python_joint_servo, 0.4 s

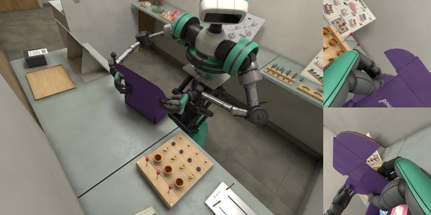R joints 54 52 -58 81 -18 53 170, 528 -112 986, -40 92 0, 92 40 -1, 33, tips 15 25 123, 21 72 125, 4 73 124, -13 75 121, -28 73 110. L joints 22 51 -53 137 135 65 -10, 481 97 1006, 78 -63 -1, -63 -77 -3, 0, tips 16 -40 124, 21 -53 125, 4 -52 126, -12 -51 122, -28 -50 109. Torso joints 239. Base. Camera 912 479 1574, -51 -46 -73, -75 66 11
right.servo_j([0.946, 0.911, -1.019, 1.418, -0.316, 0.930, 2.969])
right.gripper.move(0.033)
right.move_thumb(0.015, 0.025, 0.123)
right.move_index(0.021, 0.072, 0.125)
right.move_middle(0.004, 0.073, 0.124)
right.move_ring(-0.013, 0.075, 0.121)
right.move_little(-0.028, 0.073, 0.110)
left.servo_j([0.387, 0.885, -0.918, 2.386, 2.352, 1.127, -0.179])
left.gripper.move(0.000)
left.move_thumb(0.016, -0.040, 0.124)
left.move_index(0.021, -0.053, 0.125)
left.move_middle(0.004, -0.052, 0.126)
left.move_ring(-0.012, -0.051, 0.122)
left.move_little(-0.028, -0.050, 0.109)
torso.move(0.239)
base.move(0.000, 0.000, 0.000)

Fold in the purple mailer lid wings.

right.servo_j([0.912, 0.936, -1.002, 1.468, -0.302, 0.887, 2.936])
right.gripper.move(0.025)
right.move_thumb(0.013, 0.027, 0.124)
right.move_index(0.021, 0.067, 0.125)
right.move_middle(0.004, 0.069, 0.125)
right.move_ring(-0.013, 0.073, 0.121)
right.move_little(-0.028, 0.068, 0.110)
left.servo_j([0.413, 0.815, -0.938, 2.349, 2.350, 1.136, -0.213])
left.move_thumb(0.016, -0.059, 0.116)
left.move_index(0.020, -0.042, 0.121)
left.move_middle(0.005, -0.048, 0.123)
left.move_ring(-0.012, -0.048, 0.120)
left.move_little(-0.026, -0.048, 0.109)
